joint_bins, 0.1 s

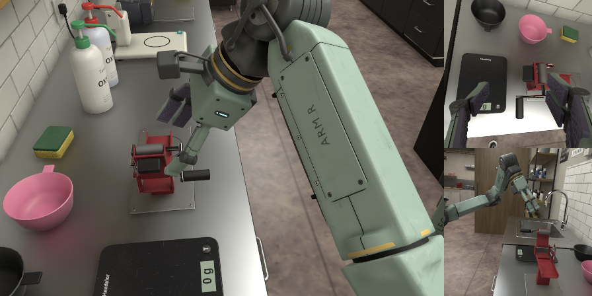R joints 10 106 54 98 93 98 -69, 491 -491 1155, 22 -53 -82, -69 -68 26, 80. Torso joints 619. Camera 771 -166 1489, -59 -50 -63, -64 77 -1

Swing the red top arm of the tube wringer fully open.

done
